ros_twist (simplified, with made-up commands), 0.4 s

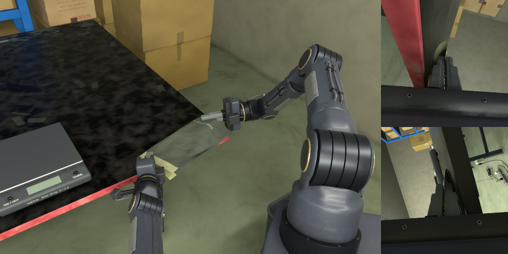R 375 -612 818, 93 35 -13, -18 11 -98, 2. L 503 -384 820, 24 -96 -15, 18 -10 98, 2. Camera 259 333 1524, 14 -78 -62, -98 -19 3

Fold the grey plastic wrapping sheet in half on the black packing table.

right_twist: {linear: {x: 0.000, y: 0.000, z: 0.000}, angular: {x: 0.00, y: 0.00, z: 0.00}}
right_gripper: {position: 0.003}
left_twist: {linear: {x: 0.000, y: 0.000, z: 0.000}, angular: {x: 0.00, y: 0.00, z: 0.00}}
left_gripper: {position: 0.003}
